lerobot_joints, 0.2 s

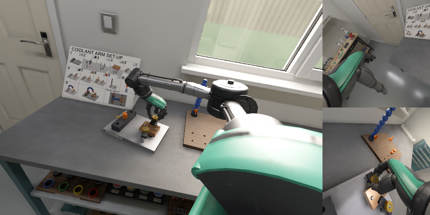R joints 91 71 -88 83 65 -113 141, 447 -537 81, -1 0 -100, -67 -74 1, 24, tips 14 25 124, 24 62 126, 7 65 126, -10 43 56, -22 42 51. L joints 121 -4 -48 55 50 -112 45, 556 -38 488, 0 0 -100, -100 0 0, 96, tips 15 12 123, 21 -106 124, 4 -106 125, -13 -107 122, -28 -104 102. Torso joints 200. Base. Head -53 26. Camera 135 -74 488, 45 -72 -53, -79 -60 14
{"right_j1.pos": 91.3, "right_j2.pos": 71.1, "right_j3.pos": -88.0, "right_j4.pos": 83.0, "right_j5.pos": 65.2, "right_j6.pos": -113.5, "right_j7.pos": 140.6, "right_grip.pos": 24, "right_thumb_x.pos": 13.8, "right_thumb_y.pos": 25.1, "right_thumb_z.pos": 124.2, "right_index_x.pos": 24.0, "right_index_y.pos": 62.4, "right_index_z.pos": 125.5, "right_middle_x.pos": 6.8, "right_middle_y.pos": 64.9, "right_middle_z.pos": 126.1, "right_ring_x.pos": -9.8, "right_ring_y.pos": 42.8, "right_ring_z.pos": 55.5, "right_little_x.pos": -21.9, "right_little_y.pos": 41.9, "right_little_z.pos": 50.7, "left_j1.pos": 121.4, "left_j2.pos": -3.9, "left_j3.pos": -48.5, "left_j4.pos": 54.9, "left_j5.pos": 49.9, "left_j6.pos": -112.1, "left_j7.pos": 44.6, "left_grip.pos": 100, "left_thumb_x.pos": 15.1, "left_thumb_y.pos": 12.0, "left_thumb_z.pos": 123.1, "left_index_x.pos": 21.1, "left_index_y.pos": -105.7, "left_index_z.pos": 124.2, "left_middle_x.pos": 4.0, "left_middle_y.pos": -106.2, "left_middle_z.pos": 125.3, "left_ring_x.pos": -12.5, "left_ring_y.pos": -106.9, "left_ring_z.pos": 121.5, "left_little_x.pos": -28.1, "left_little_y.pos": -104.4, "left_little_z.pos": 102.2, "t1.pos": 199.8, "forward.pos": 0.0, "left.pos": 0.0, "turn_left.pos": 0.0, "pan.pos": -53.4, "tilt.pos": 26.3}

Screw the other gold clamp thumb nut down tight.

{"right_j1.pos": 91.1, "right_j2.pos": 77.3, "right_j3.pos": -88.6, "right_j4.pos": 94.1, "right_j5.pos": 57.9, "right_j6.pos": -106.1, "right_j7.pos": 126.0, "right_grip.pos": 33, "right_thumb_x.pos": 13.8, "right_thumb_y.pos": 20.1, "right_thumb_z.pos": 124.2, "right_index_x.pos": 24.0, "right_index_y.pos": 70.4, "right_index_z.pos": 125.5, "right_middle_x.pos": 6.8, "right_middle_y.pos": 71.9, "right_middle_z.pos": 125.1, "right_ring_x.pos": -9.8, "right_ring_y.pos": 41.8, "right_ring_z.pos": 57.5, "right_little_x.pos": -21.9, "right_little_y.pos": 40.9, "right_little_z.pos": 51.7, "left_j1.pos": 121.4, "left_j2.pos": -3.8, "left_j3.pos": -48.5, "left_j4.pos": 55.1, "left_j5.pos": 49.9, "left_j6.pos": -112.1, "left_j7.pos": 44.7, "left_grip.pos": 100, "left_thumb_x.pos": 15.1, "left_thumb_y.pos": 12.0, "left_thumb_z.pos": 123.1, "left_index_x.pos": 21.1, "left_index_y.pos": -105.7, "left_index_z.pos": 124.2, "left_middle_x.pos": 4.0, "left_middle_y.pos": -106.2, "left_middle_z.pos": 125.3, "left_ring_x.pos": -12.5, "left_ring_y.pos": -106.9, "left_ring_z.pos": 121.5, "left_little_x.pos": -28.1, "left_little_y.pos": -104.4, "left_little_z.pos": 102.2, "t1.pos": 199.8, "forward.pos": 0.0, "left.pos": 0.0, "turn_left.pos": 0.0, "pan.pos": -53.3, "tilt.pos": 26.3}
